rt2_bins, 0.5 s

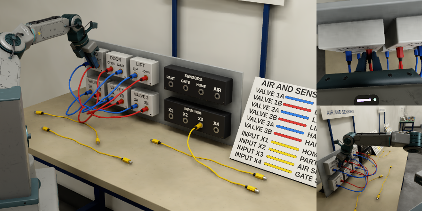R 731 -323 208, 30 -39 -87, -79 -61 1, 13. Base. Camera -1398 -137 847, 91 -20 -36, -21 -98 -1

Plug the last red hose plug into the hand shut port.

0 123 135 128 128 128 128 254 129 128 127
